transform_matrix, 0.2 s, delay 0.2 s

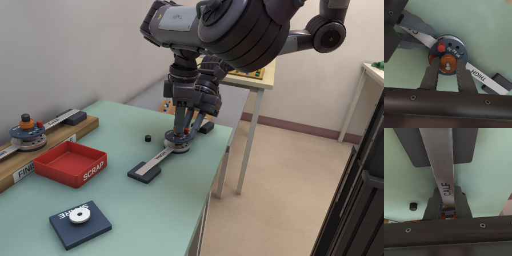R 365 -40 861, 12 57 -81, -98 20 0, 18. L 377 15 908, 0 0 -100, -39 92 0, 26. Base. Camera 173 656 1224, 23 -87 -43, -95 -30 11
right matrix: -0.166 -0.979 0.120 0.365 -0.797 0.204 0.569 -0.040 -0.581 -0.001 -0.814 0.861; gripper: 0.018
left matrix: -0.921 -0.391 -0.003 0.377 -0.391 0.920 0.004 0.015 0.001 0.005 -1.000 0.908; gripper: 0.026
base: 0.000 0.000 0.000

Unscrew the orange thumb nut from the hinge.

right matrix: -0.168 -0.979 0.118 0.365 -0.801 0.205 0.563 -0.040 -0.575 0.000 -0.818 0.860; gripper: 0.000
left matrix: -0.924 -0.381 -0.004 0.377 -0.381 0.924 0.004 0.014 0.003 0.005 -1.000 0.908; gripper: 0.041
